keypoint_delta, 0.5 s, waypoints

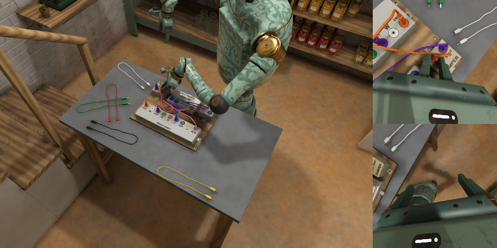R -130 997 1348, -20 98 -6, -32 -1 95, 110. L -123 1119 1040, -58 82 1, 1 0 100, 20. Base. Camera 1195, 0 81 58, 100 0 0

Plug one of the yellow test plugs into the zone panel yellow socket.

R500500500500500500500500500 L525434489501502497501501497 B500500500
